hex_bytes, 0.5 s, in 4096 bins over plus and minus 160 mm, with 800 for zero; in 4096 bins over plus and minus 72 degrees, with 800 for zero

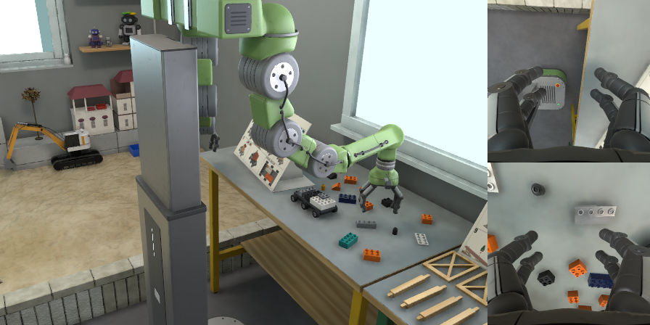R 474 740 1334, 1 100 1, -100 1 8, 87, tips 18 -52 146, 18 51 146, -18 51 147, -18 -51 147. L -161 718 1776, 1 100 0, 86 -1 51, 72, tips 18 44 147, 18 -44 146, -18 -43 147, -18 43 147. Base. Camera 798, 1 40 92, 100 -2 0

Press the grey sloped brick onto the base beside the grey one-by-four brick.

7FA7F980680080080050B80080080080080080080080080080080080080180C8048008008006E380080080080080080080080080080080080051C89F7FB
